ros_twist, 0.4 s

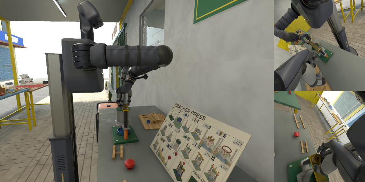R 258 -52 236, 0 1 -100, -73 -68 0, 43, tips 15 18 124, 24 76 125, 6 76 125, -10 40 64, -22 39 58. L 290 333 331, 0 0 -100, 30 95 0, 20, tips 16 -22 107, 17 -72 108, 6 -43 74, -10 -40 66, -21 -39 60. Base. Camera 162 -871 466, 20 97 -17, 98 -20 1

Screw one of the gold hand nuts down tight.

right_twist: {linear: {x: -0.002, y: -0.002, z: 0.001}, angular: {x: 0.00, y: 0.01, z: 2.05}}
right_gripper: {position: 0.031}
right_thumb: {thumb_x: 0.000, thumb_y: 0.016, thumb_z: 0.000}
right_index: {index_x: 0.000, index_y: -0.020, index_z: 0.000}
right_middle: {middle_x: 0.000, middle_y: -0.017, middle_z: 0.000}
right_ring: {ring_x: 0.000, ring_y: 0.003, ring_z: 0.002}
right_little: {little_x: 0.002, little_y: 0.001, little_z: 0.005}
left_twist: {linear: {x: 0.000, y: 0.000, z: 0.000}, angular: {x: 0.00, y: 0.00, z: 0.00}}
left_gripper: {position: 0.020}
left_thumb: {thumb_x: 0.000, thumb_y: 0.000, thumb_z: 0.000}
left_index: {index_x: 0.000, index_y: 0.000, index_z: 0.000}
left_middle: {middle_x: 0.000, middle_y: 0.000, middle_z: 0.000}
left_ring: {ring_x: 0.000, ring_y: 0.000, ring_z: 0.000}
left_little: {little_x: 0.000, little_y: 0.000, little_z: 0.000}
cmd_vel: {linear: {x: 0.000, y: 0.000}, angular: {z: 0.000}}
